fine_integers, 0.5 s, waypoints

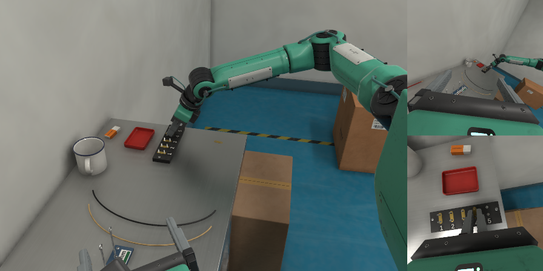R 590 -606 33, 47 -8 -88, -18 -98 -1, 9. L 567 79 329, 36 -91 -19, -91 -39 12, 110. Camera 458 423 759, 2 -81 -59, -100 -3 0
58989,-60597,3275,29988,-2770,7687,851,56659,7948,32878,16864,-9997,12800,11000

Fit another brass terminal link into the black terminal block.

58973,-60570,2752,29968,-2773,7685,628,56652,7933,32882,16852,-9996,12812,11000
